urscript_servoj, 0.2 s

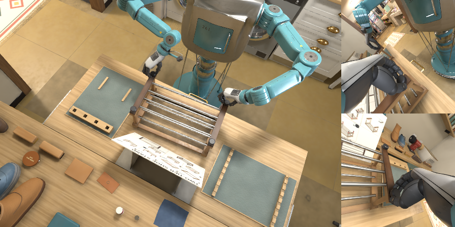R joints 111 38 -108 119 65 -96 122, 474 -200 202, 1 0 -100, 75 -66 1, 22, tips 15 29 124, 24 66 125, 6 66 125. L joints 101 48 -97 86 129 -72 -71, 479 201 205, 0 -1 -100, 20 98 0, 23, tips 16 -28 124, 24 -66 125, 6 -66 125. Torso joints 346. Base. Camera 1139 114 1271, -41 -12 -90, -39 92 5
servoj([1.9436, 0.6625, -1.8848, 2.0819, 1.1338, -1.6818, 2.1355]) # right
rq_move(196) # right
set_thumb([0.015, 0.029, 0.124]) # right
set_index([0.024, 0.066, 0.125]) # right
set_middle([0.006, 0.066, 0.125]) # right
servoj([1.7636, 0.8462, -1.7005, 1.5056, 2.2458, -1.2555, -1.2345]) # left
rq_move(194) # left
set_thumb([0.016, -0.028, 0.124]) # left
set_index([0.024, -0.066, 0.125]) # left
set_middle([0.006, -0.066, 0.125]) # left
set_torso([0.346])
set_base([0.000, 0.000, 0.0000])

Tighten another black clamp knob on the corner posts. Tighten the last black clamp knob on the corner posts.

servoj([1.9944, 0.4824, -1.9576, 1.8731, 1.4113, -1.8092, 2.5300]) # right
rq_move(236) # right
set_thumb([0.016, 0.037, 0.122]) # right
set_index([0.023, 0.062, 0.124]) # right
set_middle([0.006, 0.061, 0.124]) # right
servoj([1.7346, 0.6661, -1.6653, 1.2656, 2.2839, -1.5953, -1.6688]) # left
rq_move(234) # left
set_thumb([0.015, -0.038, 0.121]) # left
set_index([0.023, -0.060, 0.123]) # left
set_middle([0.006, -0.061, 0.123]) # left
set_torso([0.344])
set_base([0.000, 0.000, -0.0001])
